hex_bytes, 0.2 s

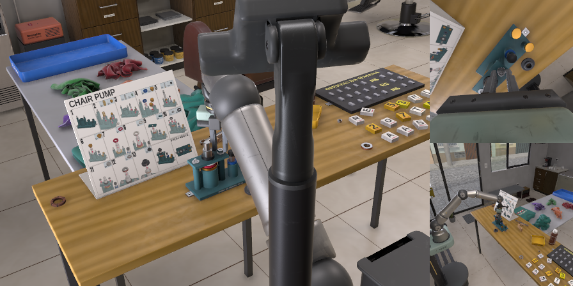R -30 738 1233, 0 100 -1, 97 0 -23, 20. Base. Camera 861, -3 51 86, 100 6 0

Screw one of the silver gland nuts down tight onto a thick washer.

8028028037F78022EAD0A800800800
